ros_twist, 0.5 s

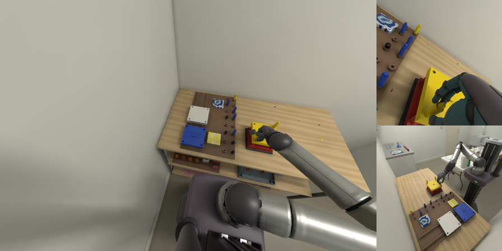R 440 -168 142, 10 -3 -99, 97 -21 10, 19, tips 15 29 125, 24 63 125, 6 64 126, -10 43 56, -22 42 51. Base. Camera 10 166 800, 54 12 -83, 21 -98 0

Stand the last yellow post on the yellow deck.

twist: {linear: {x: 0.000, y: 0.001, z: 0.003}, angular: {x: 0.00, y: 0.00, z: 0.00}}
gripper: {position: 0.030}
thumb: {thumb_x: 0.000, thumb_y: -0.002, thumb_z: -0.001}
index: {index_x: 0.000, index_y: 0.003, index_z: 0.000}
middle: {middle_x: 0.000, middle_y: 0.004, middle_z: -0.001}
ring: {ring_x: 0.000, ring_y: -0.003, ring_z: 0.011}
little: {little_x: 0.000, little_y: -0.003, little_z: 0.011}
cmd_vel: {linear: {x: 0.000, y: 0.000}, angular: {z: 0.000}}
